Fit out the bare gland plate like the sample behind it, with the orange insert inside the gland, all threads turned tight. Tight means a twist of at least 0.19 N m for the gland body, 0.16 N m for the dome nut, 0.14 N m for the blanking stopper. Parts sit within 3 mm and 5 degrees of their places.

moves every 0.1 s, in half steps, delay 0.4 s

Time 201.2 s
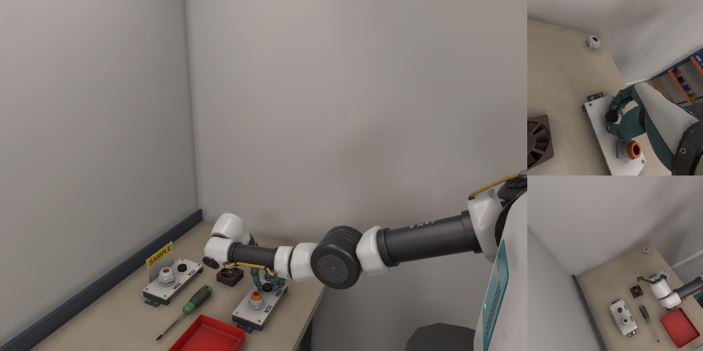C521 R504662458500600500597500523027t514525625i524567625m506567625r490543556l478542551e539599400

R501496496500496500500t500501500r500498504l501498503
R502496498500474500500
R502496498500448500500i499501500l500500502
R501496496500434500500r500500502
R501496496500418500500
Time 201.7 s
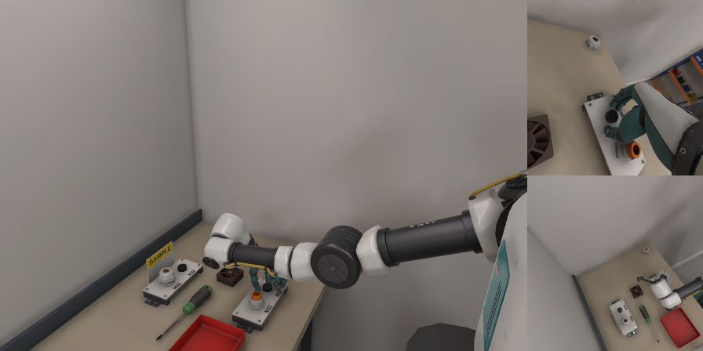C521 R504662458500600500597500524039t515519625i524573626m506574625r490539562l479539557e539599400

R502498498500404502500r500501501l500501501
R502498498502392500500r500501501
R502496498502390500500
R502496498500390500500
R502496498500392500500
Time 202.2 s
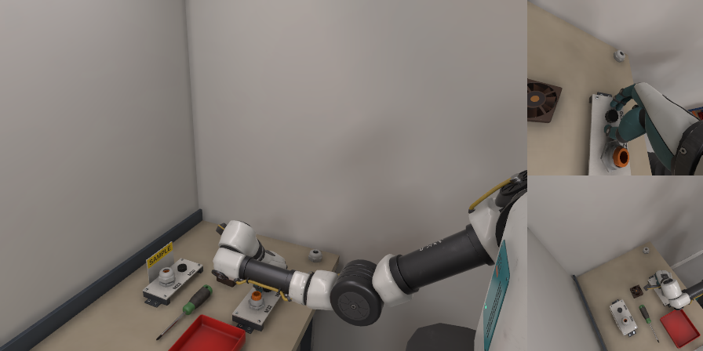C521 R504662458500600499566501575038t515520625i523574626m506574625r490539565l479539559e552618390

R502496498500390500500
R500496498500392502500
R500496498500390502500
R500496498500392502500
R500496498500392500500
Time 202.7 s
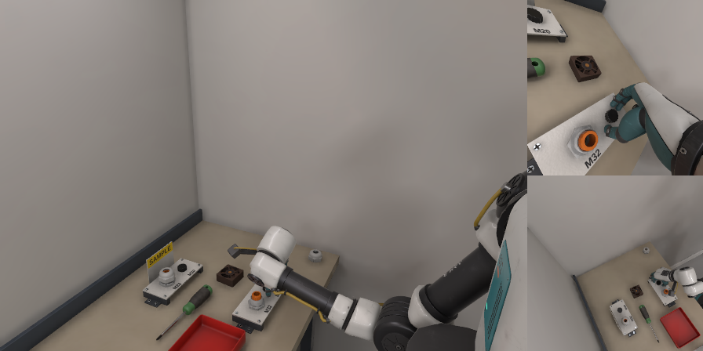C521 R504662457501600499477501597038t515520625i523574626m506574625r490540566l479539559e572631386

R500498498500392500500
R500496498498392500500
R500496498498392500500
R502496498498392500500
R502496500498390500500
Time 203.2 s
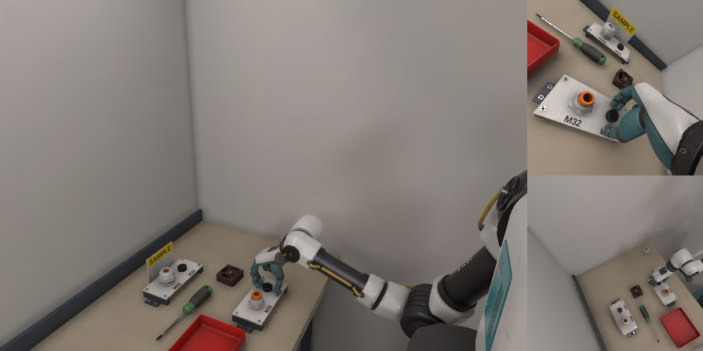C521 R504662458500600501407500537038t515520625i523574626m506574625r490540566l479539559e587630401

R500496500498394498500
R500496498498400498500
R499496496498424500500t500513500i501487500m500488500
hold
R504496497t500512500m500488500
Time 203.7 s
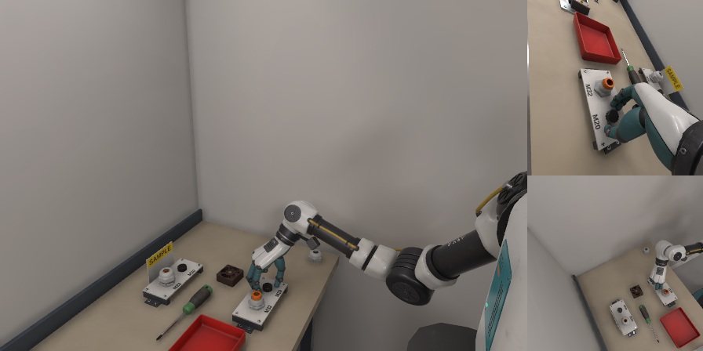C521 R504662458500600501415500447039t515520625i523574626m506574625r490540566l479539559e578617417

R503496495500504500500t500506498i499499499m500500499r500500499
Rt501512495i498496497m500499497r500500497l500500497
R501498496500506500500t502517494i498494497m499496496l501500497
R501496496500524500500t503516495r500500497
R501494496500560500500t503517495i499491498m500493498r500500497l501501498
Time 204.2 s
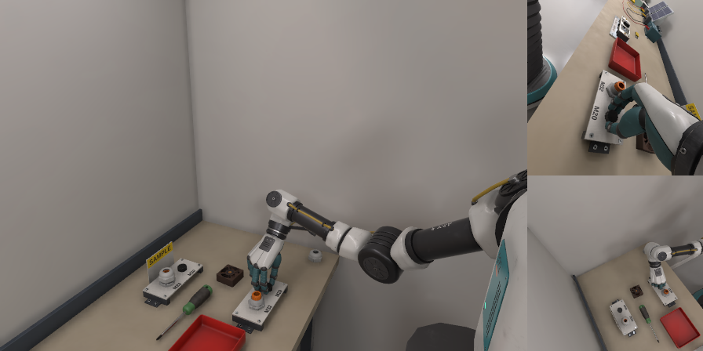C521 R504662458500600500437500422022t515527626i524564626m506564626r490540566l479539559e569611419

R499496496500588500500l500500498
R499496496500602500500r500500497l500500498
R499496496500606500500r500500497l500500498
R499496496502608500500
R499496496502608500500r500501497l500501498
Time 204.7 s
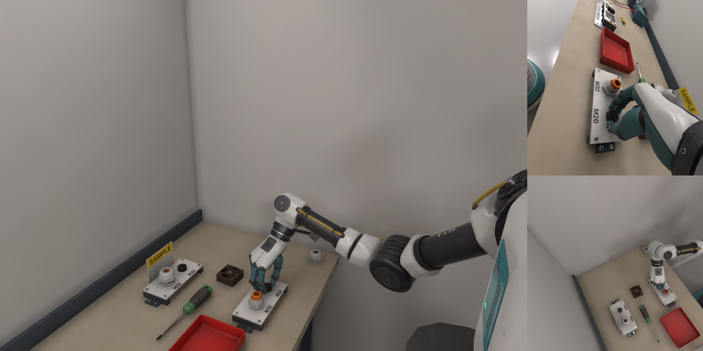C521 R504662458500600500413500450020t514529624i524564625m506564624r490540561l479540555e579618417

R499496496502610500500
R500496498502610500500
R500496498502610500500t505516496r499501499l500501499
R500496498502610500500
R500496498502608498500
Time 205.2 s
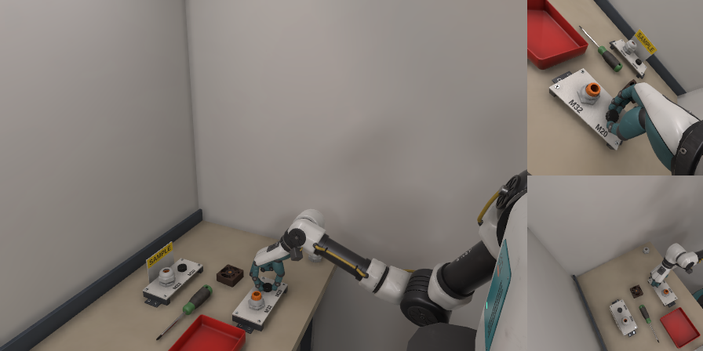C521 R504662458500600499408501540020t513529624i524564625m506565625r491541557l479541552e587630401

R500496498502610498500t505516495r500502499
R500496498502610498500
R500496498502610498500
R500496498500608498500
R500496498500608498500
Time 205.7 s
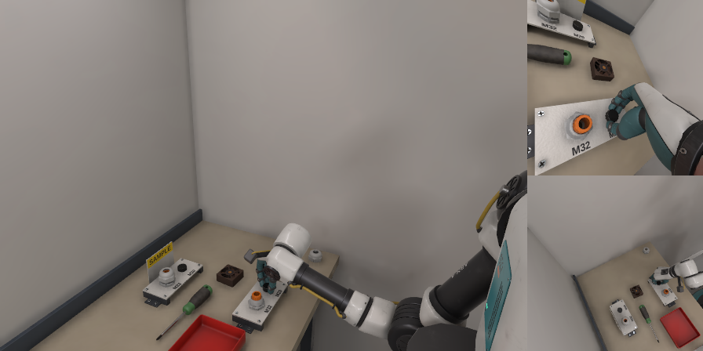C521 R504662458499600499478501598020t514529624i524564625m506564625r490542556l478542551e572631386

R500496498500608498500
R502496498500604498500
R502496498500588498500
R502496498498574498500
R502496498498562498500t504513497i499494498m499495498
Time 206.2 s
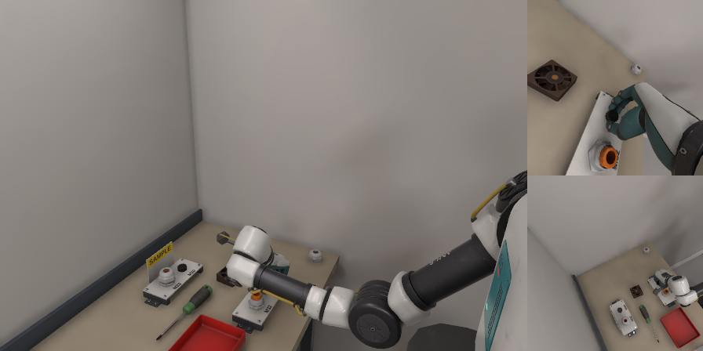C521 R504662458499600500566501575020t514529624i524564625m506564625r490543556l478542551e552618390

R502496498500540498500t502504499i500498499m500498499
Rt500499500i500501500m500501500
R503496495500502500500t501496500i500503500m500503500
Rt501495500i500505500m500505500
Rt502491500i499509500m500508500r500498504l500499501
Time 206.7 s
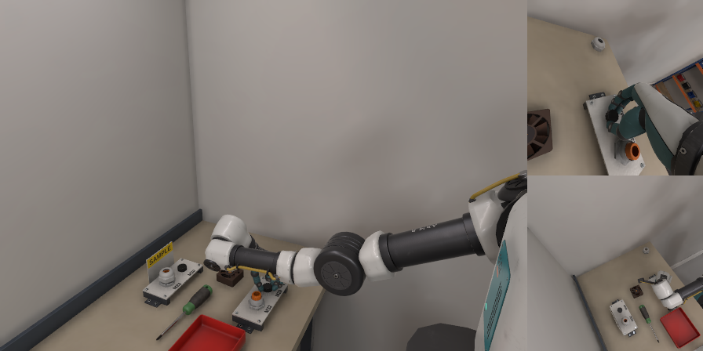C521 R504662458500600500597500524021t513529624i524564625m506565625r490543556l478542551e539598400

Rt502491500i499507500m500506500r500499503l501498505
Rt502494500r500498507l500499504
R500496498500490500500t501499500i500501500r500500504l500499503
R500496498500466500500t500501500r500500504l500500502
R501498496500444500500t499502500r500500502
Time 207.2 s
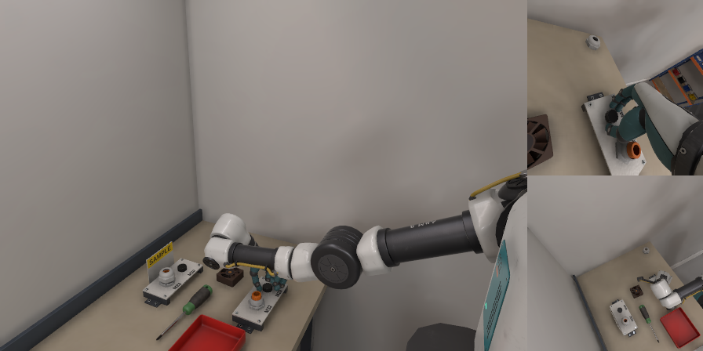C521 R504662458500600500597500523038t515520624i524573625m506573625r490542559l478540553e539599400

R503496495500432500500r500500502l500500502
R502496498500416502500t500503500i500499500m500499500r500499502l501499503
R502498498500398502500t500500501m500500501l500500502
R501498496502390500500l501500501
R501498496502386500500t500499500r500500501
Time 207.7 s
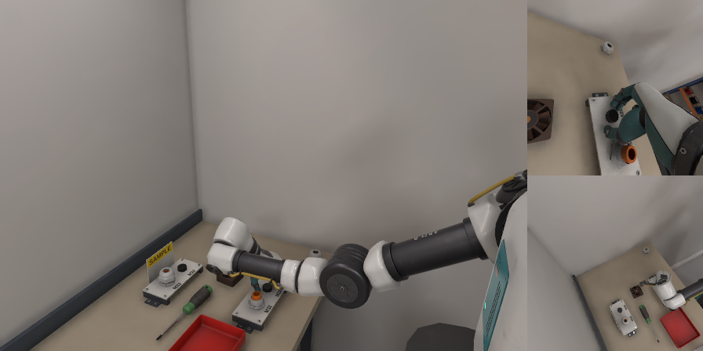C521 R504662458500600499585500553039t515520624i524574625m506574625r490541564l478540557e545610394

R500498498502384500500i500501500m500501500
R502498500500384500500
R502498500500386500500
R500498498500386502500
R500498498500386502500
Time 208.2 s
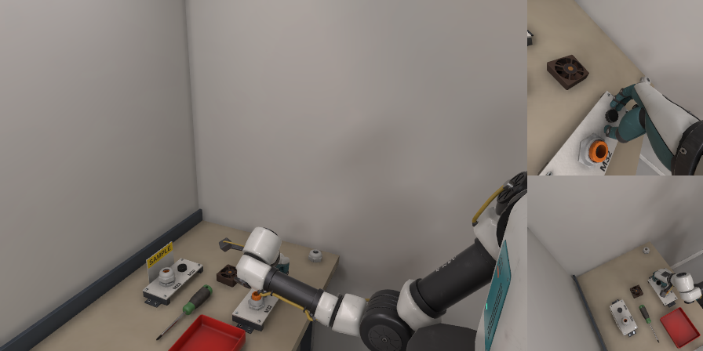C521 R504662457500600500506500600038t515520624i524573625m506573625r490540566l479539559e565628385

R500498498500386500500
R500498498498386500500
R500498498498386500500
R500498498498384500500
R500498498498386500500i500499500
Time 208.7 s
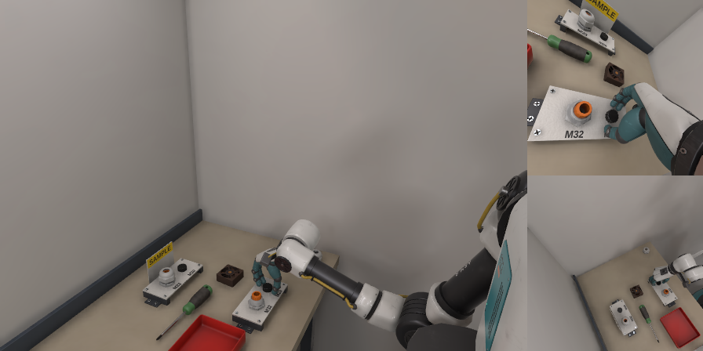C521 R504662458500600501420500559039t515520624i524574625m506574625r490540566l479539559e584632395

R502498498498388500500
R502496498498392498500t500503500i500497500m500496500
R502496498498426500500t500505500i500496500m500495500
Ri500496500m500495500
R502496498500496500500t500504500i500496500m500495500
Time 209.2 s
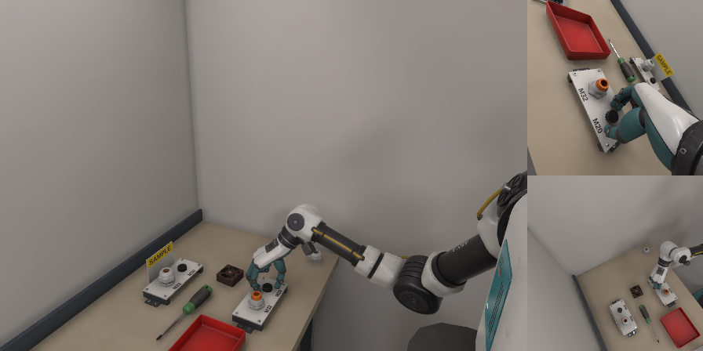C521 R504662458500600501406500465038t515520624i523573625m506574625r490540566l479539559e583621414

R502496498500504500500t499504500i500496500m500495500
R502496498500504500500t500504500i500496500m500495500
R500496498500504500500t500504500i500496500m500495500
R500498498500506500500t500499500i500496500m500500499
R500498498500508500500t500503499i500499500m500498499
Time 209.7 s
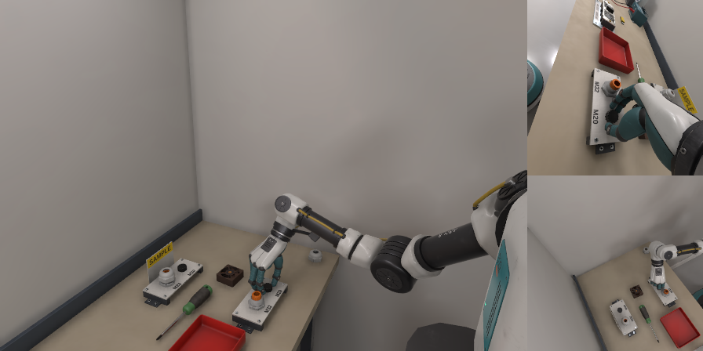C521 R504662458500600500422500438026t515526624i523567625m506566625r490540566l479539559e575615418

R502498498500538500500t501515496i499495498m500493497r500500498l500500499
R502498498500578500500t502525492i499491497m500488496r500500497l500500497
R502498498502606500500
R501496496502614500500t503525491i498489496m499488495r500500497l501500497
R499496496500614500500t504528490i498487496m499486494r500500497
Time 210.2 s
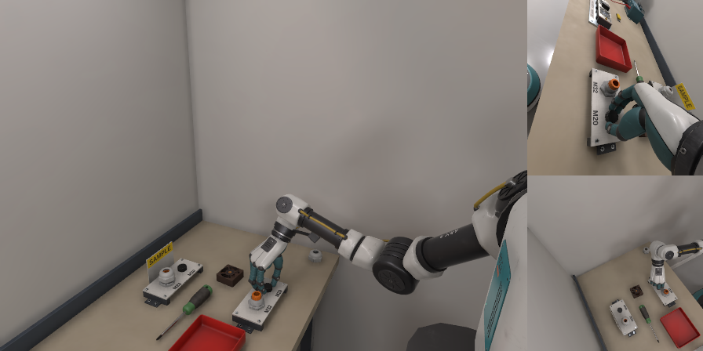C521 R504662458500600500415500447022t515527624i524564625m506564625r490540566l479539559e578617417

R499496496500614502500t504529488i498486495m499485493l501501498
R499496496502614500500t504529489r500500497l500500498
R499496496502616500500l500500498
R499496496502616500500r500500497l500500498
R500496498502618500500
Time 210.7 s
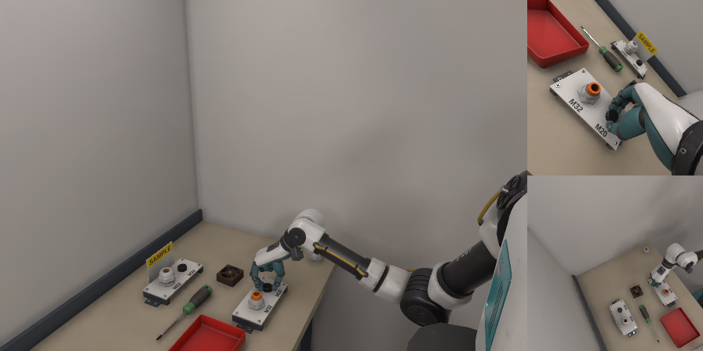C521 R504662458500600499407500538019t515529624i524564625m506564625r490540561l479540555e587630401

R500496498500618498500
R500496498500620498500t505529489r499501499l500501499
R500496498502612498500
R502496498502592498500
R502496498502576500500t512529489r500501499l500501499
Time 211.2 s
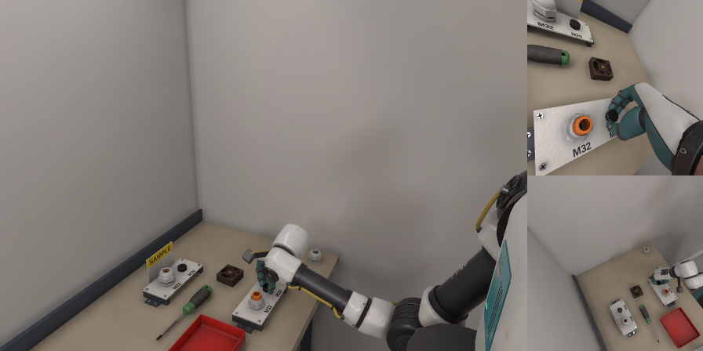C521 R504662458499600499482501598019t513530624i525563625m506564625r491540558l479540552e571631385

R504496497500570500500t515529488m499484493
R503496495500570500500
R503496495500572500500t517529488i496489496m499483493r500502499
R505496495500560500500t520529488
R505494493498536500500t524529489
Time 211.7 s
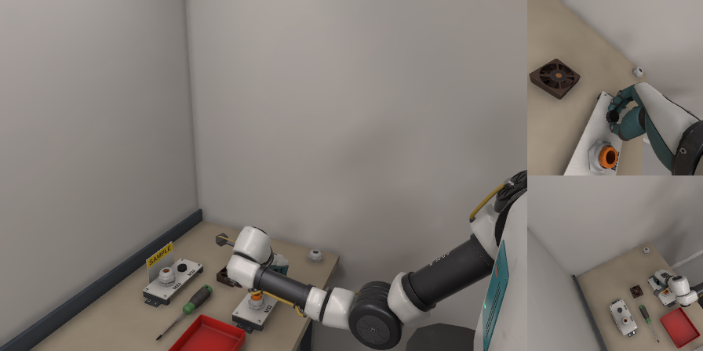C521 R504662458500600500557500582017t507531623i525561624m506564625r490542557l478542551e554620388

Rt527529488i497492497m498482492
hold
hold
R498496498500498502500t516524492i497489496m500490496
R496496501500496502500t506509498i498494498m500497499
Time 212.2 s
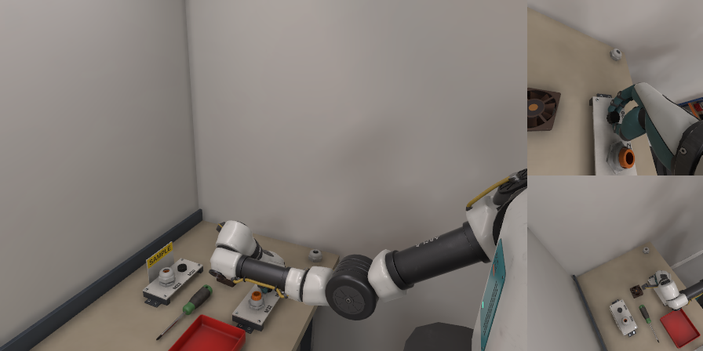C521 R504662458501600501583499555015t502532622i525559624m507564625r490543556l478542551e546611394

R496496501498494502500t498499500i500499500m501502501
R498494500498494502500t498497500i500501500m500504501
R498484500t499495500i500504500m500506500
R500470500500496500500t502497500i499502500m500502500r500499502l500499501
R509448507500486500500t504493500i499507500m500507500
